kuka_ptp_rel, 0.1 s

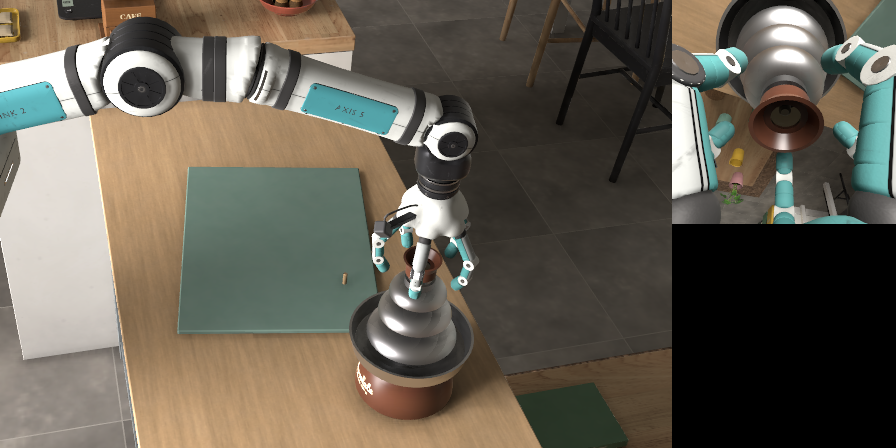R joints -3 64 43 1 73 -71, 791 40 1048, -1 2 -100, 29 96 2, 98, tips 0 -58 147, 55 -18 146, 33 46 147, -33 46 146, -54 -18 146. Torso joints 802. Base. Camera 564 -1076 2039, 6 77 -63, 100 -3 6

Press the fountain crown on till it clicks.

GRIP(110.4)
SET_ring({ring_x -0.9, ring_y 0.6, ring_z 0.1})
